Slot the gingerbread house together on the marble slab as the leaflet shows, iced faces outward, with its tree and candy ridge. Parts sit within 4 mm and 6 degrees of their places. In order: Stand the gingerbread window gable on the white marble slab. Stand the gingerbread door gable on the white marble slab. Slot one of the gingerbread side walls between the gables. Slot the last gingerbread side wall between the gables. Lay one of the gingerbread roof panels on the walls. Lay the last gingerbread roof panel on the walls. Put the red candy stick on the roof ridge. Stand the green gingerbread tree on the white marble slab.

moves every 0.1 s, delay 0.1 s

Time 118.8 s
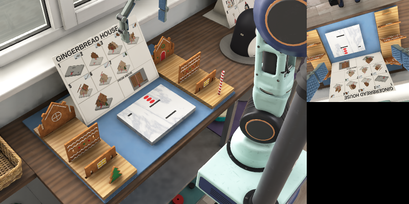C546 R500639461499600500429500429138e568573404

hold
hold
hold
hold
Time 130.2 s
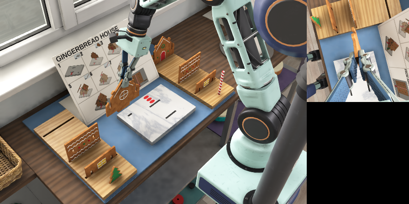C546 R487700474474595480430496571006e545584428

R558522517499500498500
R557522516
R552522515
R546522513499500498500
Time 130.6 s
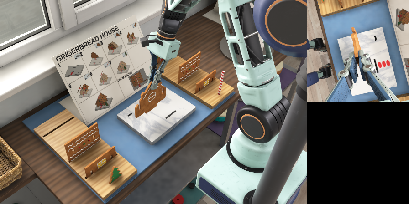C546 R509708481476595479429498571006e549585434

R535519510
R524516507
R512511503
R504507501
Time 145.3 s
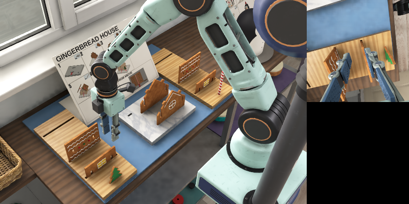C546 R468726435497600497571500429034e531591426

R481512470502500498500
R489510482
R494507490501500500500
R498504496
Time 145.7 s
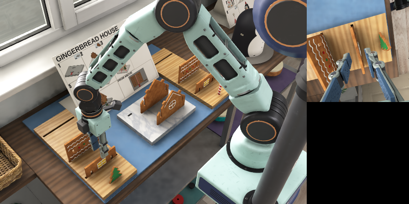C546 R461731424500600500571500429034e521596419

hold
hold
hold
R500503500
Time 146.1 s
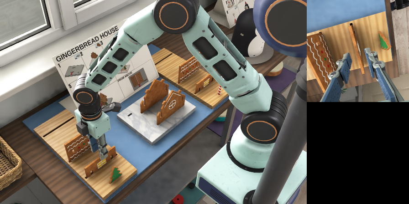C546 R461731423500600500571500429034e520597418

R499507500
R499512501
R500516501
R500518501
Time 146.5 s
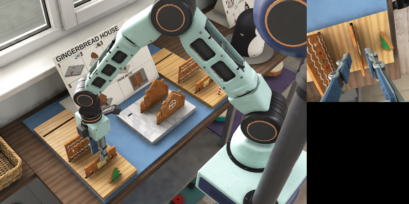C546 R461736423500600500571500429034e517599418

R500518500
R500513500
R500508500
R500504500
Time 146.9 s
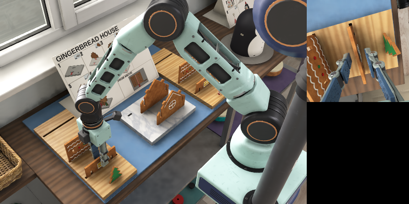C546 R461742423500600500571500429034e514602419

hold
R500500500
R500500500499501500466
hold
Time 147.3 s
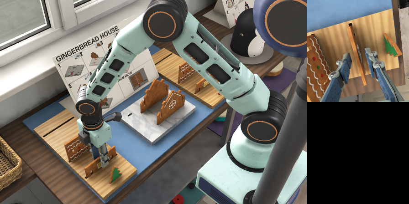C546 R460742423500600500570500429034e514603419

R500500501500500500500
hold
hold
hold
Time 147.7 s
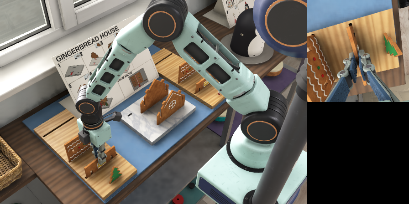C546 R460742423500600500570500429006e514603420

hold
hold
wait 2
R500497500
R500493501
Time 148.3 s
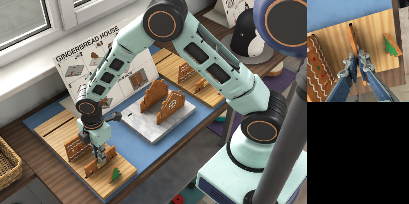C546 R460742423500600500570500429006e514603420

R502486503500502500500
R505480507500505500500
R512476517500513501500
R520476526500520500500e522481500
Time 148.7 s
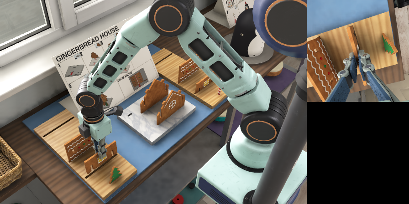C546 R463734427499600500563500423006e520597420

R529477538500529500500e524481502
R535480546500536499500
R540481552500540499500
R541482553500541499500
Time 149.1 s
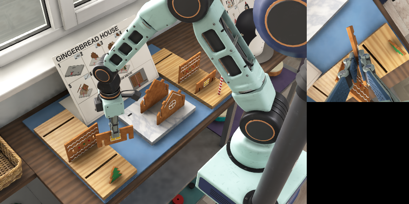C546 R475726443499600500526500403006e528591421

R542483553500541499500
R541484553500540499500
R539485551501539499500
R536487547501536499500
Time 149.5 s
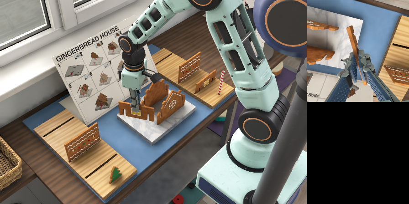C546 R495718469499600500459499409006e540586426

R529491538501530499500
R521497527501521500500
R513501516501512500500
R506502508500505500500
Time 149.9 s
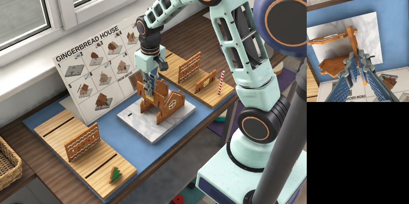C546 R505716481499600500431500427006e542586428

R501502502500502499500
hold
hold
hold
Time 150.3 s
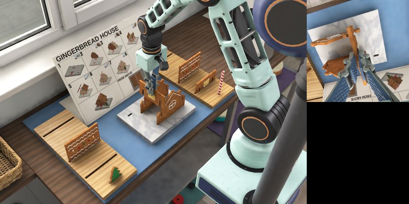C546 R506716482500600500429500430006e541586429

R500503500
R500506500
R500511500
R500515500
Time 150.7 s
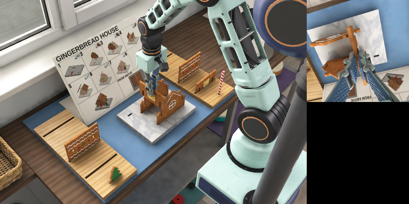C546 R506718482500600500429500429006e541587430

R500518499501500501500
R500519499
R501519499
R500519500
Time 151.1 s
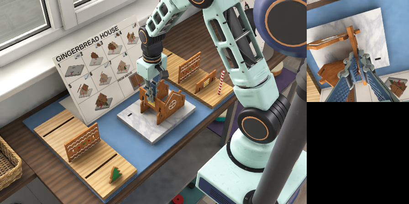C546 R506726482499600501429500429006e538590433

R500519500
R500519500
R500517500
R500515500
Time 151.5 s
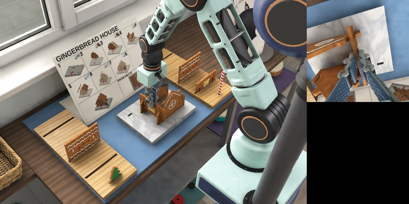C546 R506735482500600501429500429006e535594437

R500511500
R500507500
hold
hold
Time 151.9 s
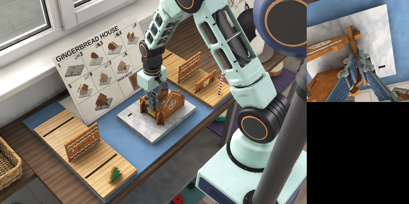C546 R506739482500600501429500429006e533597439

hold
hold
R500501500500500500528
hold
hold
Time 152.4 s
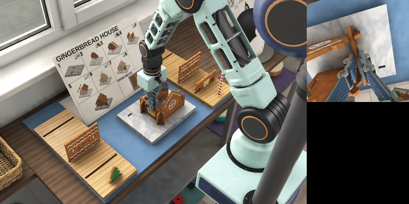C546 R506739482500600501429500429010e533597439

hold
hold
hold
R500498500
R500494500
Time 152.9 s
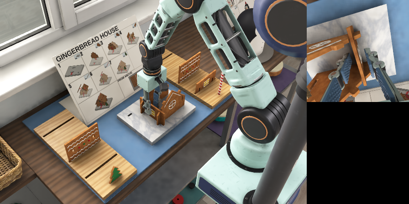C546 R506739482500600501429500429034e533597440

R501487501
R501479501
R503471502500502500500
R506462505500505500500
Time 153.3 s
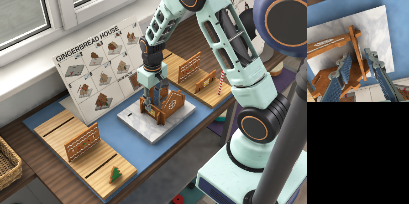C546 R506732482499600501429500430034e537592435

R514460511500511500500
R523465519500518500500
R532475527499525500500
R540489532499531499500
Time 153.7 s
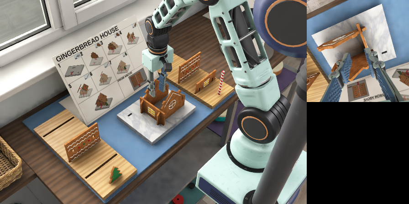C546 R512717487499600501418500442034e543586431

R545501536499535499500
R548511539500537500500e499512523
R550516540500538500500
R551518541500539500500
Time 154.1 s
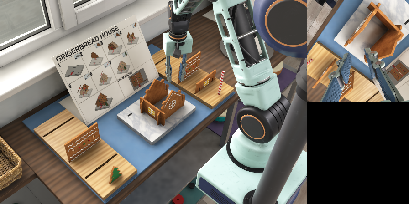C546 R531716502499600500401499489034e546588438

R549518539501537500500
R548518538501536499500
R544518534501534499500
R536518528501528500500
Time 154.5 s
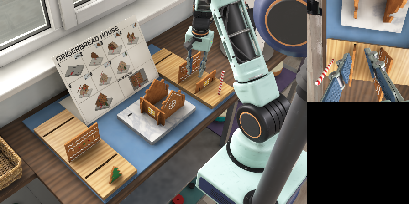C546 R553724519499600500410500544034e547598452

R525514520501519500500
R514510511501511500500
R506507505501505500500
hold
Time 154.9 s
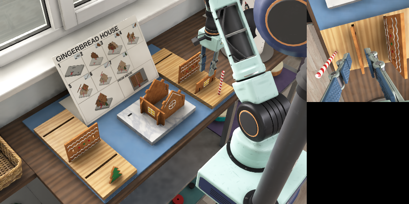C546 R564730528499600500428499570034e549606461

hold
hold
hold
R500503500
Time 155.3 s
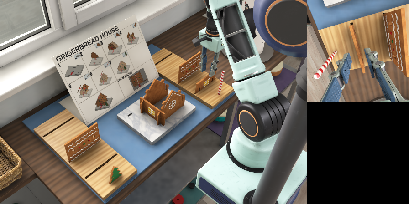C546 R565731529499600500429499571034e549606462

R500507500500500499500
R500512500
R499516500
R500518501499500500500
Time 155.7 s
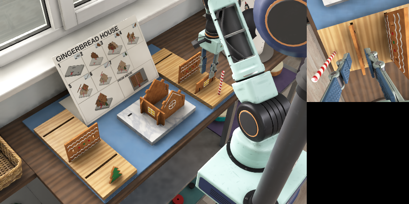C546 R565734529500600500429500571034e549608463

R499518500
R499514500
R500509500
R501504500
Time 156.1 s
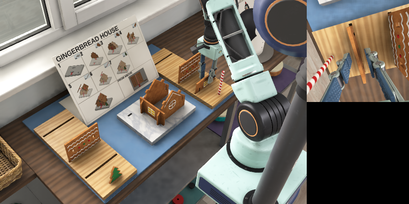C546 R564741529500600499429501571034e548613466

hold
hold
R500499500500500500466
hold
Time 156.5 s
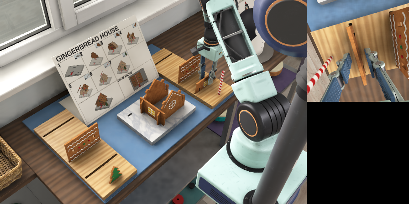C546 R565742529500600499429500571034e548613467

hold
hold
hold
hold
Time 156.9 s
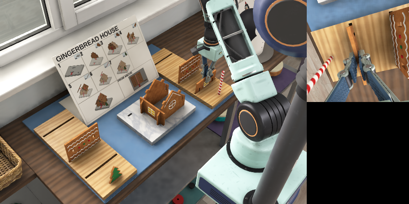C546 R565742529500600499429501571006e548613467

hold
hold
R499497500
R498493500500499499500
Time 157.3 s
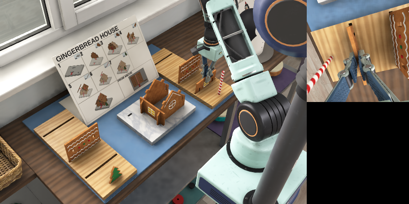C546 R565742529500600499429500571006e548613466

R497486499500498499500
R496479498500495500500
R490471494500488501500
R484467489499481500500
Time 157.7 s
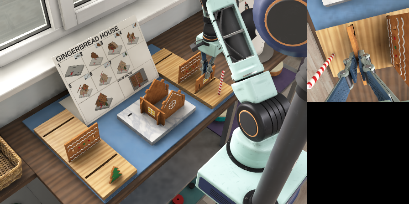C546 R562733527500600500423500564006e548607462

R476464484499472500500
R470464481499464501500
R468465478499460501500
R467469478499458500500
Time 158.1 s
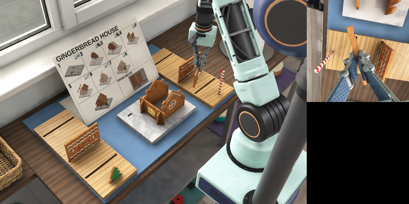C546 R552720521500600500404500527006e549598453

R466477478500458500500
R466487478500459501500e500487480
R468497478499461501500
R470505480499463500500
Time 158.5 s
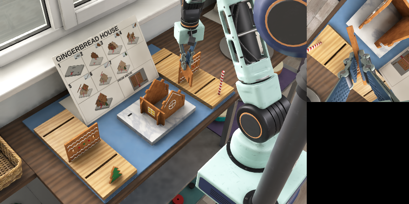C546 R538711511500600501406500466006e550589442

R475510484500470500500
R482511488500479501500
R490509493500488501500
R496507497500494500500
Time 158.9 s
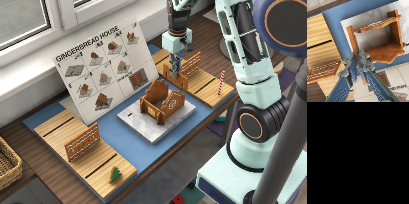C546 R528715504500600501427500432006e548589440

hold
hold
hold
R500503500
R500506500
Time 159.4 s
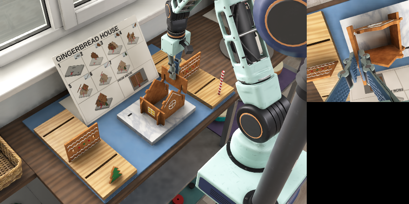C546 R528716504500600501429501429006e548589441

R500511500
R500515500
R500519500
R500519499
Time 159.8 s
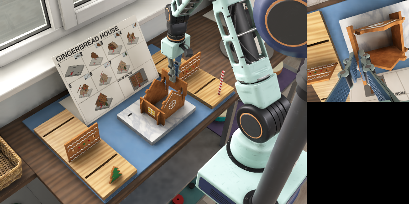C546 R528721504501600501429501429006e547591443

R500519499
R500518500
R500519500
R500518500
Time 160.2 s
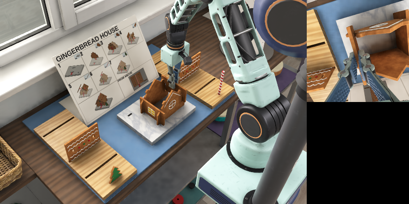C546 R528729504500600501429501429006e545595447

R500517500
R500515500
R500511500
R500507500
